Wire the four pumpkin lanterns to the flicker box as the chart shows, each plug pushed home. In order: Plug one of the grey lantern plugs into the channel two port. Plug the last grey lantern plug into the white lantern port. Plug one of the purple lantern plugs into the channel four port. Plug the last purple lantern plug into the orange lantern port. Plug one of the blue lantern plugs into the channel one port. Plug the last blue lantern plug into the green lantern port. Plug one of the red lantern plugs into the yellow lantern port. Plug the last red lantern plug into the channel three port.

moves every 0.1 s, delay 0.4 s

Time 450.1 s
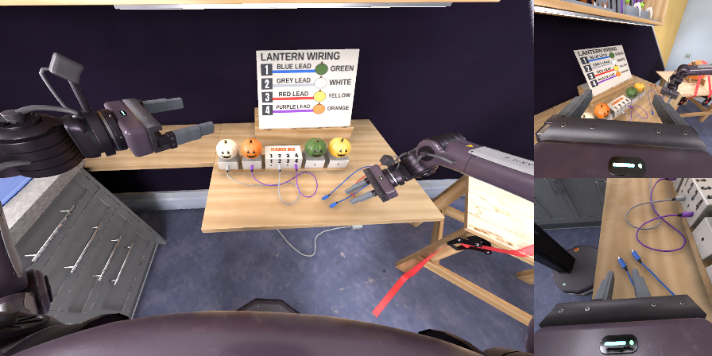C548 R571631342427568492489500599032e621550274 L464549336570519569570503429110e387596259

hold
R498499499
hold
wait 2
R493503499500499500500
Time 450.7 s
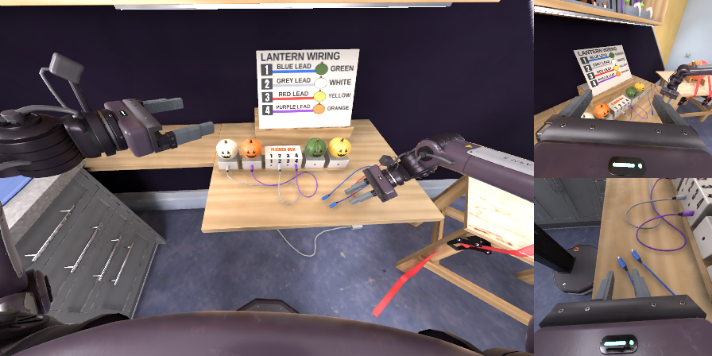C548 R571631342427568492489500599032e621551274 L464549336570519569570503429110e387596259

R486506498
R480509497
R478511496
R482511496500500500500
R489510497
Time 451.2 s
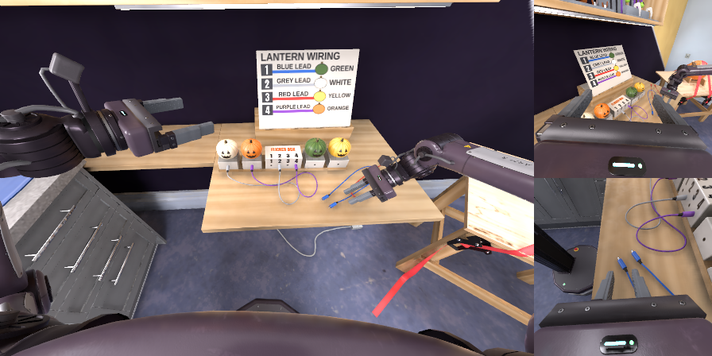C548 R569632342427568492489500599032e621551275 L464549336570519569570503429110e387596259

R494509499
R497509499
R499505499
hold
